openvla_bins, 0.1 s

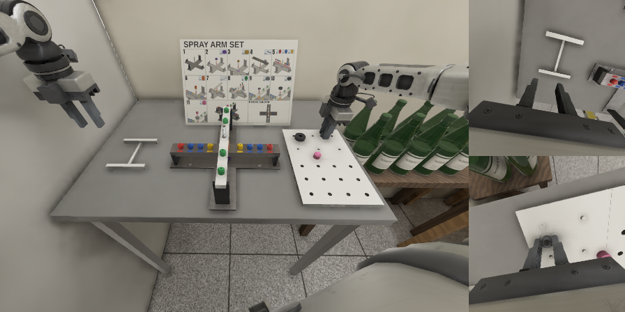R 327 -82 637, 0 69 73, -1 73 -69, 21. L -374 -88 458, 0 69 72, 100 1 -1, 36. Base. Head -20 46. Camera 418, 0 -69 -72

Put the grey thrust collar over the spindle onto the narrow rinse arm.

127 125 125 128 128 128 0 128 128 128 128 128 128 83 128 128 128 128 128
